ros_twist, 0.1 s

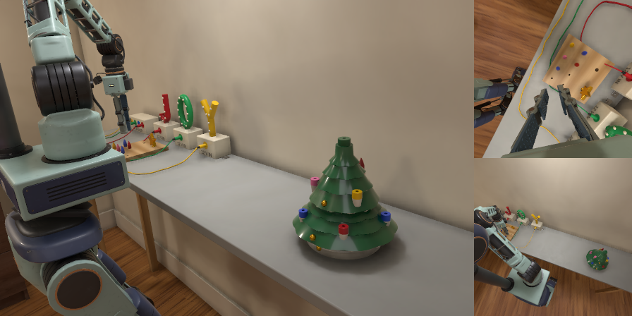R 316 420 125, 0 -1 -100, 70 72 0, 26. Base. Camera -198 -901 438, 57 76 -32, 78 -62 -8

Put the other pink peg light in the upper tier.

twist: {linear: {x: -0.029, y: 0.217, z: -0.043}, angular: {x: -0.01, y: 0.01, z: 0.35}}
gripper: {position: 0.026}
cmd_vel: {linear: {x: 0.000, y: 0.000}, angular: {z: 0.00}}
